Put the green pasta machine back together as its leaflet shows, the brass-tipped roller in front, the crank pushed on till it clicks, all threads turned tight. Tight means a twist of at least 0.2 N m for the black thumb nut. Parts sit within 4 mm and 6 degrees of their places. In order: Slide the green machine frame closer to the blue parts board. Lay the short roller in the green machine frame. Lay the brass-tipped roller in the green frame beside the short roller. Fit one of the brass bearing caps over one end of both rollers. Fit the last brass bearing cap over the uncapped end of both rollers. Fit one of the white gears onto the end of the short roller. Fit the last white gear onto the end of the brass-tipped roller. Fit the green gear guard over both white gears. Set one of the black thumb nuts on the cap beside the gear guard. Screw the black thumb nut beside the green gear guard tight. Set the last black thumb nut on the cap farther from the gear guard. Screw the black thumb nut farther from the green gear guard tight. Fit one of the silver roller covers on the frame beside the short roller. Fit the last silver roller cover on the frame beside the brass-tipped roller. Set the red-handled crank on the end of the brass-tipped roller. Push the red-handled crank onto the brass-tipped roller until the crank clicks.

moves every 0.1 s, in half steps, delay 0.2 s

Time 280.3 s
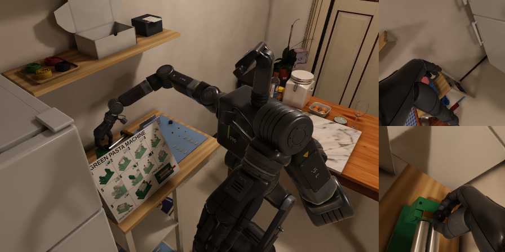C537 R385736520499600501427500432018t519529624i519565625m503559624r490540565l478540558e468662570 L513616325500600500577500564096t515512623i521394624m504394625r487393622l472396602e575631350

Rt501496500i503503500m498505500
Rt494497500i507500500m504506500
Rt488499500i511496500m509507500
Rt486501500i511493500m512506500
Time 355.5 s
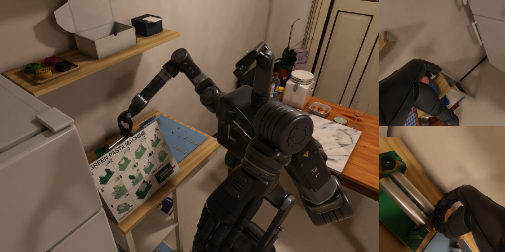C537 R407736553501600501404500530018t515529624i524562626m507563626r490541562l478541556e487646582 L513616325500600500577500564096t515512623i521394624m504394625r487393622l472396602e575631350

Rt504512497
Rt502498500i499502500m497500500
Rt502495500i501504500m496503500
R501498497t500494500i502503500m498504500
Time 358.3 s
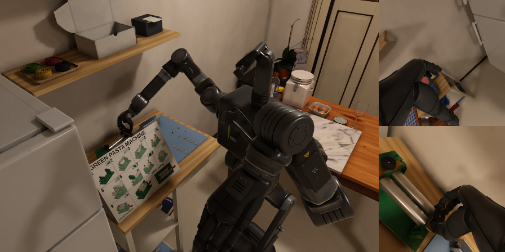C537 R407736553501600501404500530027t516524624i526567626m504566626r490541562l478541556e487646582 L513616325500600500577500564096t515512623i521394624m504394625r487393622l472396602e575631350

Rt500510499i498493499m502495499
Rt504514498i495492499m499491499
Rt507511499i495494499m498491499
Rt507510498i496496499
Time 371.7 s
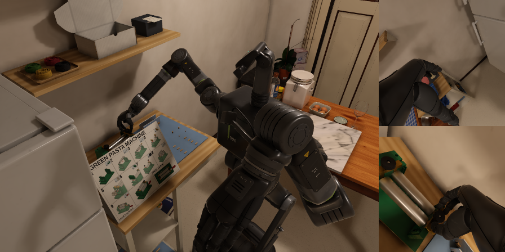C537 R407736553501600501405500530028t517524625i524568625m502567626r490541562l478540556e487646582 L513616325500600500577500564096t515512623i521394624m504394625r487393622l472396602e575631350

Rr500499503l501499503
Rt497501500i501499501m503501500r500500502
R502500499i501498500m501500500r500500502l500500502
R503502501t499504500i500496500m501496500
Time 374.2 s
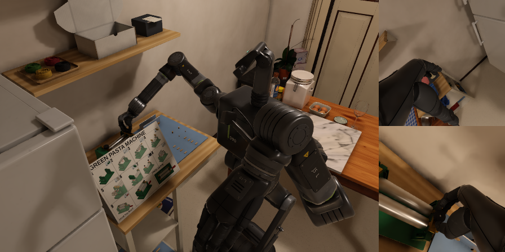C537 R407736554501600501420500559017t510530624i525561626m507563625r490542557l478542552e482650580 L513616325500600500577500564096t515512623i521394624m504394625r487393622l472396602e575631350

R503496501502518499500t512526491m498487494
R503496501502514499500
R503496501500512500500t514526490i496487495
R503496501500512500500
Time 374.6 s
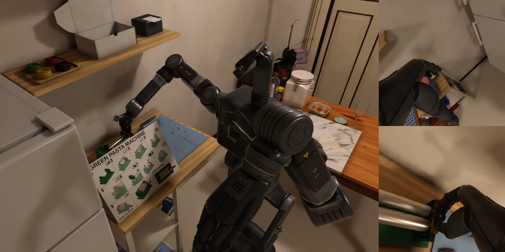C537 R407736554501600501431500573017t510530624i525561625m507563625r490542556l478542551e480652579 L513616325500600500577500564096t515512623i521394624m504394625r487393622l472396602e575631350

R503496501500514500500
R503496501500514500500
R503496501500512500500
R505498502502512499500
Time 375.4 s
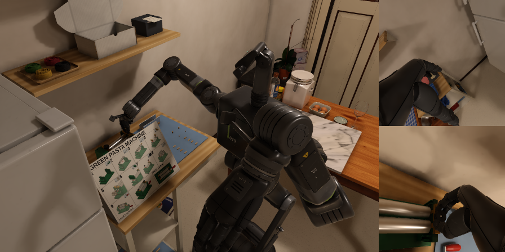C537 R406736553501600501443500582016t516530624i524561625m506564625r490542556l478542551e477655577 L513616324500600500577500564096t515512623i521394624m504394625r487393622l472396602e575631350

R505496502502510499500t507525491m500485494
R505496502500510500500
R505496502500510500500
R506496503500510500500
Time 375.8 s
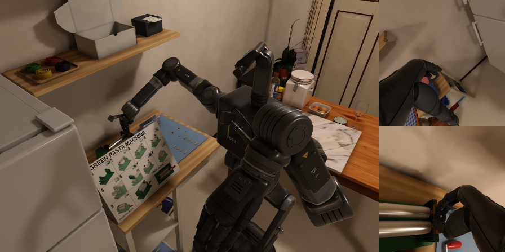C537 R406736553501600501448500586016t516530624i524560625m506564626r490542556l478542551e476655577 L512616324500600500577500564096t515512623i521394624m504394625r487393622l472396602e575631350

R506498503502510499500
R506498503502510499500
R508496502500510500500
R508496502500510500500
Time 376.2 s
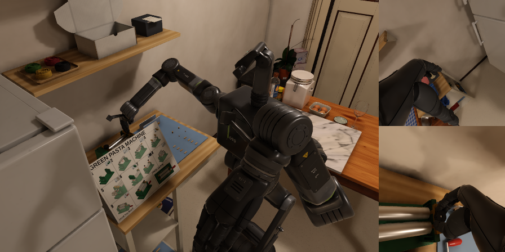C537 R406736553501600501453500588017t515530624i524560625m507564626r490542556l478542551e475656576 L512616324501600500577500564096t515512623i521394624m504394625r487393622l472396602e575631350

R508498502500512500500
R508498502502512499500
R507496501502510499500
R507496501500508500500
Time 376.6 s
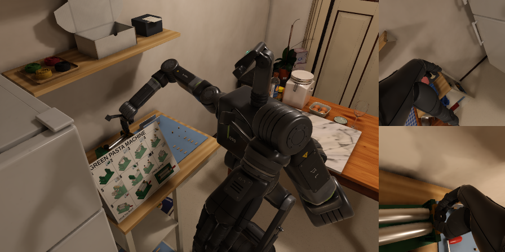C537 R406736553501600501459500591017t514530624i524560625m507564626r490542556l478542551e474657575 L512616325501600500577500564096t515512623i521394624m504394625r487393622l472396602e575631350

R504496500500498500500
R504496500500496500500
hold
Rt510525491i498489496m499484493
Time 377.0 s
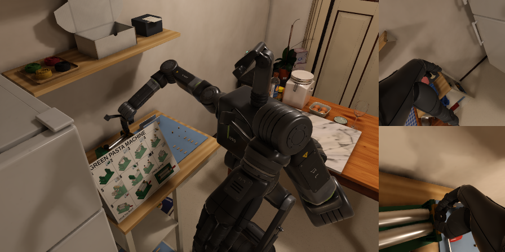C537 R406736553501600501462499592016t514530624i524560625m507564626r490542556l478542551e473658575 L512616325501600500577500564096t515512623i521394624m504394625r487393622l472396602e575631350

hold
R502496499500500500500
hold
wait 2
Rt508520494i498492497m499488494
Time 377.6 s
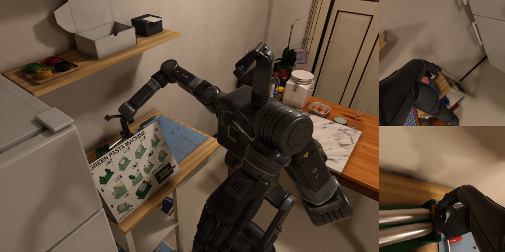C537 R406736553501600501460499592016t514530624i524560625m507564626r490542556l478542551e473658575 L513616325500600500577500564096t515512623i521394624m504394625r487393622l472396602e575631350

Rt503507498i499497499m500496498
Rt500499500i500501500m500501500
Ri500501500
Rt501498500i500502500m500501500
Rt501498500i500502500m500502500
Rt501495500i500507500m500505500r500499501l500499501
Rt501494500i500510500m500507500r500497503l500499504
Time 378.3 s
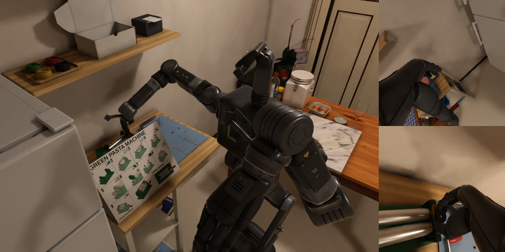C537 R406736553501600501460499592022t514528624i524562625m507567626r490542556l478542551e473658575 L513616325500600500577500564096t515512623i521394624m504394625r487393622l472396602e575631350

Rm499504499r500498506l500499503
R502498499l501498503
Rr500500503l501498503
Rr500500502l501499503
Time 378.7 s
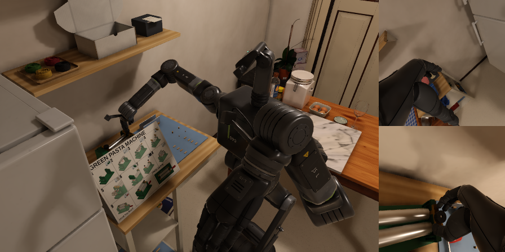C537 R406736553501600501460500592035t515522624i524572625m506573625r490540561l478540555e473658575 L513616325500600500577500564096t515512623i521394624m504394625r487393622l472396602e575631350

R504494498r500500502
R503478501r500500502l500500502
R503462510497502499500r500500502
R504462541486504496500r500500502
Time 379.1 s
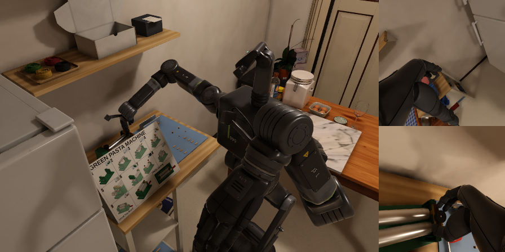C537 R406736553501600501460500592036t515521624i524572625m506572625r490540564l479539558e473658575 L513616325500600500577500564096t515512623i521394624m504394625r487393622l472396602e575631350

R507476574475504491500l500500501
R510494604467496491500
R516510612469484494500t500502500i500497500m500498500
R527524611479472500500t500508500i500491500m500492500
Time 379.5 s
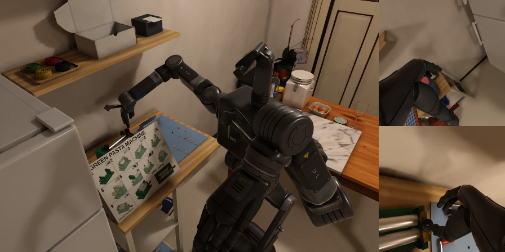C537 R407730563505599490462511592036t515521624i524572625m506572625r490540566l478539559e479653578 L513616324500600500577500564096t515512623i521394624m504394625r487393622l472396602e575631350

R535532604489466506500t500502500i499499500m500499500e556478522
R542538593501464511500t501510498i499495499m500496499r500501498l501501499
R547542586509464513500t500502500i500496500m500497500r500501500l501501500
R551542575516468512500t500502500
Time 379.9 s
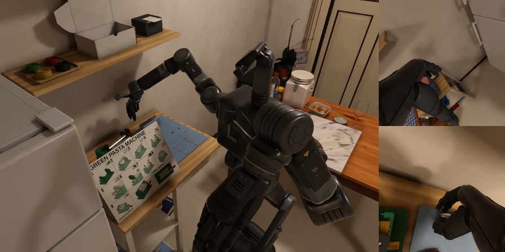C537 R412736584508597478446523581027t515526624i524568625m506568625r490540566l478539560e490646583 L513616325500600500577500564096t515512623i521394624m504394625r487393622l472396602e575631350

R553542571520470512500t499500501i500497500m500496500r500500501l500500501
R548536558519476510500t500502500m500499500
R542528548518482508500t501512497i499494498m500495498r500500498l500500498
R532518533515488506500t500499500i500501500m500501500r500499500l500499500
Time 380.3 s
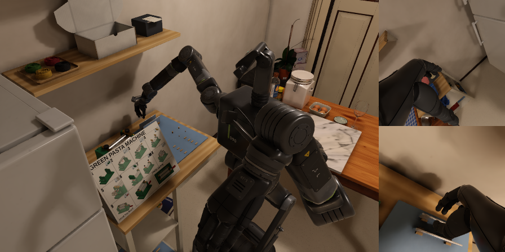C537 R422745600504599490428510568019t515529624i524563625m506564625r490541566l479539560e497644586 L513616325500600500577500564096t515512623i521394624m504394625r487393622l472396602e575631350

R523512521511494503500t500506498i500497499m500497499r500500499l500500499
R512506509505498502500t499496501i500502501m500501501r500500501l500500501
Rt500502500i500499500m500499500
R500498500t501508498i499496499m500496499r500500498l500501498
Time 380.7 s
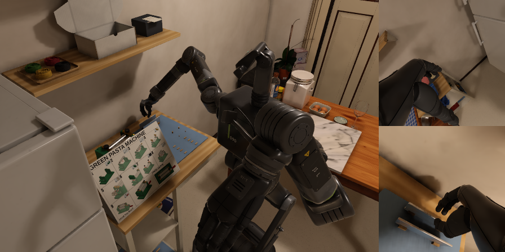C537 R428749607501600499423501563011t515535623i524560624m506562624r490540565l479539559e502645587 L513616325500600500577500564096t515512623i521394624m504394625r487393622l472396602e575631350

Rt500498502i500501501m500501501r500500501l501500500
Rt499495502r500500501
R498506496t499493502l500500501
R495518496501498502500l500500501
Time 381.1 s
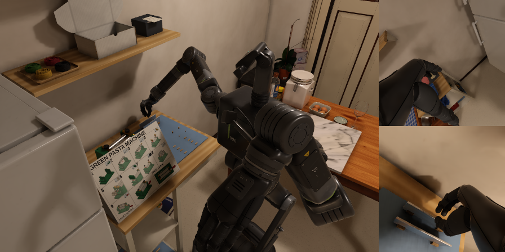C537 R428749607501600499423501563009t515536624i523560625m506561625r490540565l479539559e502645588 L513616325500600500577500564096t515512623i521394624m504394625r487393622l472396602e575631350

R495528496
R496532497
R496528497
R498522496
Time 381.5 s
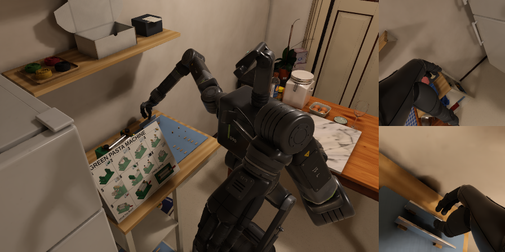C537 R427754607500600499422500563015t515532625i523562626m506563625r490540566l479539560e501648588 L513616325500600500577500564096t515512623i521394624m504394625r487393622l472396602e575631350

R501512497
R502504499
hold
hold
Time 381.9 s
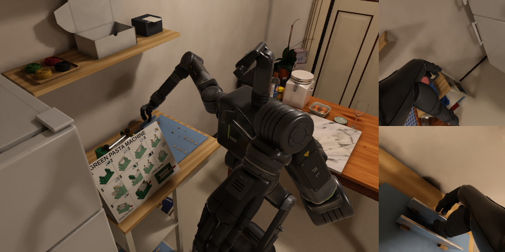C537 R427758607500600499422500563015t515531625i523562626m506563625r490540566l479539560e499652588 L513616325500600500577500564096t515512623i521394624m504394625r487393622l472396602e575631350

Rt500506500i500494500m500495500
hold
Rt500506500i500493500m500495500
Rt500505500i500493500m500495500
Rt500505500m500495500
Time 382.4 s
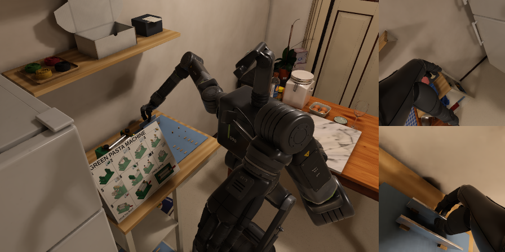C537 R427758607500600499422500563006t515536625i524557626m506558625r490540566l479539560e499652588 L513616325500600500577500564096t515512623i521394624m504394625r487393622l472396602e575631350

Rt500500499i500498499m500494500
R501498497t501506498i499494498m500499499
Rt501514495i498492497m500497497r500500498l500500498
Rt502521493i498490496m500495496r500500497
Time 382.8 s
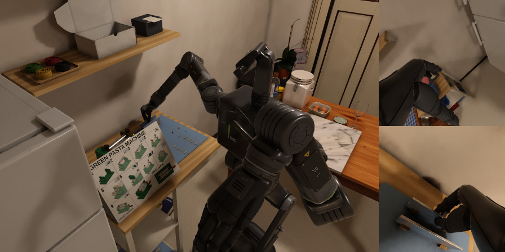C537 R427758607500600499422500563001t515537625i524553626m506553626r490540566l479539560e499652588 L513616325500600500577500564096t515512623i521394624m504394625r487393622l472396602e575631350

Ri497489496l501500497
R501494497t502519493m499494497r500500497
R501486497r500500497l501501497
R501478497r500500497
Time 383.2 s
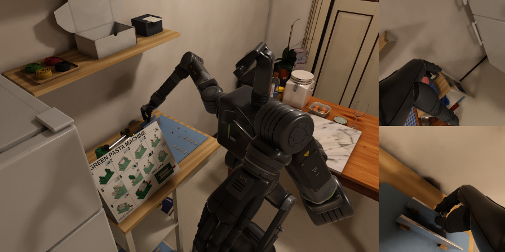C537 R427758607500600499422500563000t515539625i525553626m507554625r490540563l479539557e499652588 L513616325500600500577500564096t515512623i521394624m504394625r487393622l472396602e575631350

R499470498
R501464497r500500497l500500498
R501462497
R501468497
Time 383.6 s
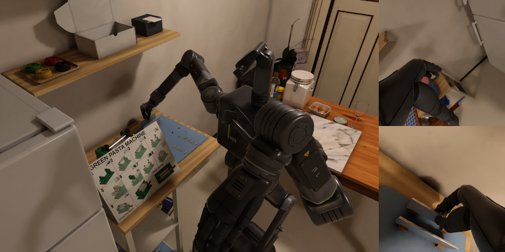C537 R427754607500600500422500563000t515539625i524553626m506554625r490540560l479540555e500650588 L513616325500600500577500564096t515512623i521394624m504394625r487393622l472396602e575631350

R499482498m500492496r500501498l500501498
hold
hold
Rt503518493r499501499l500501499
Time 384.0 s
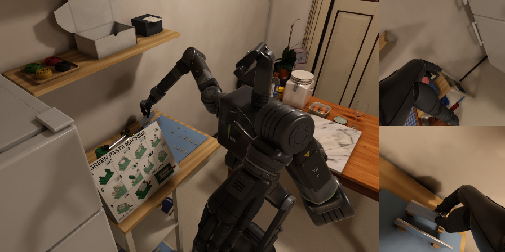C537 R427749607500600500422500563000t514539625i524552626m506554625r490541558l479541552e502646588 L513616325500600500577500564096t515512623i521394624m504394625r487393622l472396602e575631350

R500494496
R491484487
R478472476503502501500r500501499e497498499
R462458464e492496498
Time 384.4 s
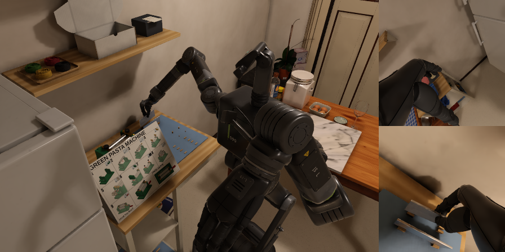C537 R426749607500600499422500563000t514539625i524552626m507554625r490542556l478542551e502646587 L513616325500600500577500564096t515512623i521394624m504394625r487393622l472396602e575631350

R451448452503504501500
R443442442505504502500
R438440434
R438440429505502504500
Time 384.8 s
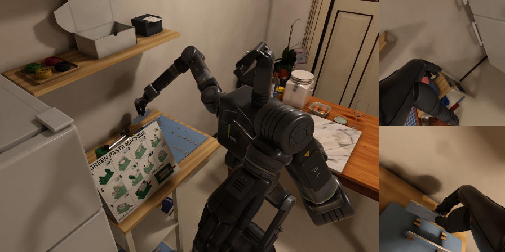C537 R419741600499600501423499564000t514539625i524552626m507554625r490543556l478542551e501644587 L513616325500600500577500564096t515512623i521394624m504394625r487393622l472396602e575631350

R442442427505502504500
R443448422505502504500
R446452418505502504500
R446460411502500504500
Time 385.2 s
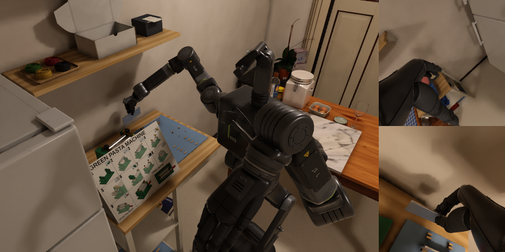C537 R406730586497600505425495565000t514539625i524552626m507554625r490543556l478542551e495645585 L513616325500600500577500564096t515512623i521394624m504394625r487393622l472396602e575631350

R449468407500498504500
R454480404499496503500
R460492403499496503500
R467504406496496502500t504518493r500501500
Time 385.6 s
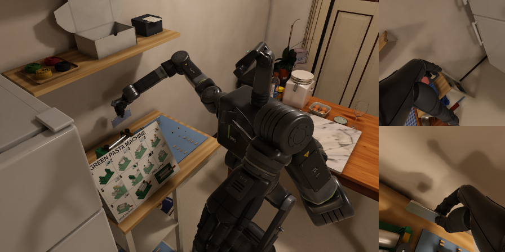C537 R396723569494600506425492565000t514539625i524552626m507554625r490543556l478542551e486649582 L513616325500600500577500564096t515512623i521394624m504394625r487393622l472396602e575631350

R474512412496496500500
R483516427496496500500
R488518441497496499500
R493516458
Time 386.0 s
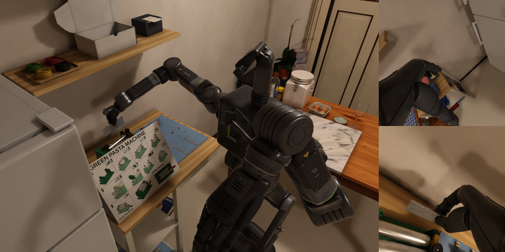C537 R389724551494600504423493563000t515539625i524552626m507554625r490543556l478542551e476655577 L513616325500600500577500564096t515512623i521394624m504394625r487393622l472396602e575631350

R497512470498498501500
R499504482
hold
hold
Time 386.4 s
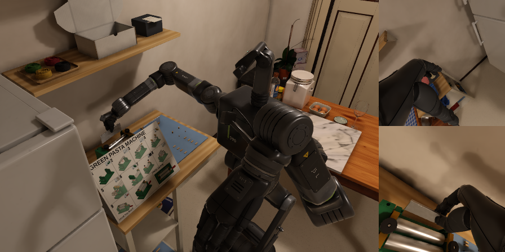C537 R388728543494600502422494562000t515539625i524552626m507554625r490543556l478542551e471659573 L513616325500600500577500564096t515512623i521394624m504394625r487393622l472396602e575631350

hold
hold
hold
R503496501
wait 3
R502500499
R502504499
R502506499500498500500
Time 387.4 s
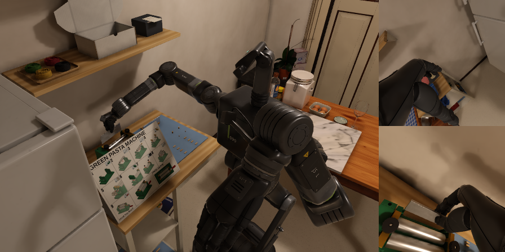C537 R388728542494600502422494562000t515539625i524552626m507554625r490543556l478542551e471659573 L513616325500600500577500564096t515512623i521394624m504394625r487393622l472396602e575631350

R502506499
R502506499
R502508499
R502508499
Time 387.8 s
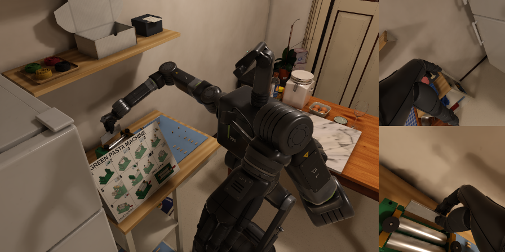C537 R388729542494600502421494561000t515539625i524552626m507554625r490543556l478542551e471660573 L513616325500600500577500564096t515512623i521394624m504394625r487393622l472396602e575631350

R502508499
R502508499
R502508499
R502508499
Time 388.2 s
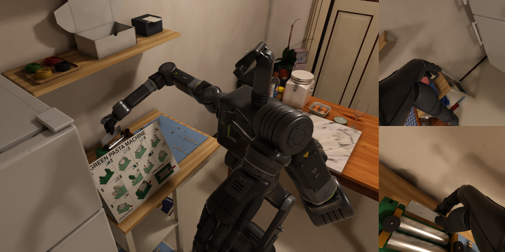C537 R387732542494600502421494561000t515539625i524552626m507554625r490543556l478542551e470660573 L513616325500600500577500564096t515512623i521394624m504394625r487393622l472396602e575631350

R502508499502500499500
R503508501
R503508501t505519493m499493497
R502508499
